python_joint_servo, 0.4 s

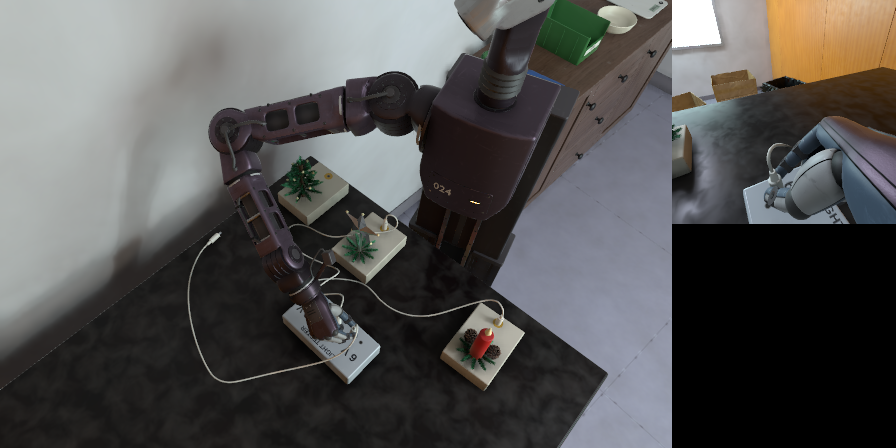R joints 59 64 -99 115 108 -17 0, 357 -86 1100, -37 57 -74, 84 54 0, 3, tips 12 27 104, 13 47 105, 6 37 56, -8 35 50, -18 34 45. Torso joints 925. Base. Camera 735 93 2071, -50 -28 -82, -50 87 0
arm.servo_j([1.037, 1.119, -1.728, 2.009, 1.892, -0.291, 0.004])
arm.gripper.move(0.003)
arm.move_thumb(0.012, 0.027, 0.104)
arm.move_index(0.013, 0.047, 0.105)
arm.move_middle(0.006, 0.037, 0.056)
arm.move_ring(-0.008, 0.035, 0.050)
arm.move_little(-0.018, 0.034, 0.045)
torso.move(0.925)
base.move(0.000, 0.000, 0.000)

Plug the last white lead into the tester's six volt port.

arm.servo_j([0.814, 1.065, -1.532, 1.905, 2.174, -0.354, -0.291])
arm.gripper.move(0.000)
arm.move_thumb(0.014, 0.032, 0.103)
arm.move_index(0.014, 0.042, 0.104)
arm.move_ring(-0.009, 0.034, 0.050)
